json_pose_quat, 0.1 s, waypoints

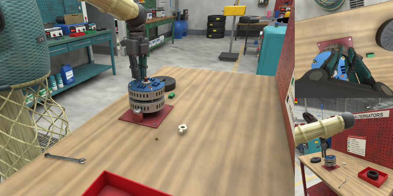R 682 -136 150, 1 -1 -100, 74 67 0, 17. Camera 802 -954 424, -10 90 -42, 100 9 -4
{"arm": {"position": [0.682, -0.136, 0.150], "rotation": [0.005, 0.407, 0.913, -0.004], "gripper": 0.017}}

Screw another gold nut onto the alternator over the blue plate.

{"arm": {"position": [0.679, -0.141, 0.148], "rotation": [0.000, 0.171, 0.985, -0.005]}}
